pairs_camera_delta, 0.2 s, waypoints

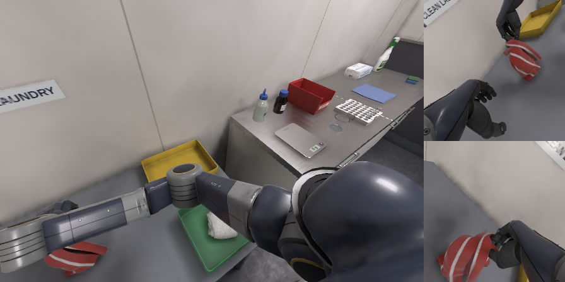R -426 259 498, -6 66 74, -70 -56 45, 3, tips 14 41 123, 21 58 125, 4 59 125, -12 54 122, -27 56 110. L -578 414 367, -1 66 75, 11 75 -66, 60, tips 15 -9 124, 21 -84 125, 4 -85 126, -13 -84 122, -28 -87 109. Base. Head -32 44. Camera 706, 0 -71 -70

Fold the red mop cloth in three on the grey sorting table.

R: position x=+1 y=+2 z=+30 rotation rx=-0.4 ry=+1.0 rz=+1.1 grip=-3 thumb thumb_x=+2 thumb_y=+11 thumb_z=-4 index index_x=-1 index_y=-7 index_z=-2 middle middle_x=+0 middle_y=-3 middle_z=-1 ring ring_x=+0 ring_y=+0 ring_z=+0 little little_x=+0 little_y=+0 little_z=+0 | L: position x=+1 y=+0 z=-1 rotation rx=+0.1 ry=-0.1 rz=+0.0 thumb thumb_x=+0 thumb_y=+0 thumb_z=+0 index index_x=+0 index_y=+1 index_z=+0 middle middle_x=+0 middle_y=+0 middle_z=+0 ring ring_x=+0 ring_y=+0 ring_z=+0 little little_x=+0 little_y=+0 little_z=+0 | base forward=+0 left=+0 turn_left=+0.0
